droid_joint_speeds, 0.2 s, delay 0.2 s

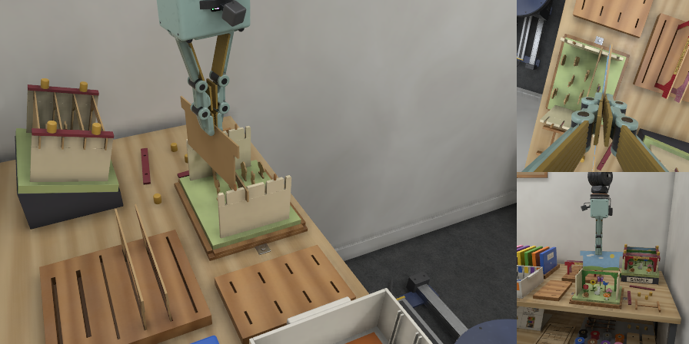R joints 32 44 100 1 36 48, 709 -415 226, 0 1 -100, 99 17 0, 2. Torso joints 237. Base. Camera 921 273 639, -32 -74 -59, -92 40 1

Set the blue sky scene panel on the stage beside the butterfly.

[0.00, 0.11, -0.01, -0.01, -0.10, 0.23, 1.00, 0.000, 0.000, 0.000, 0.00]
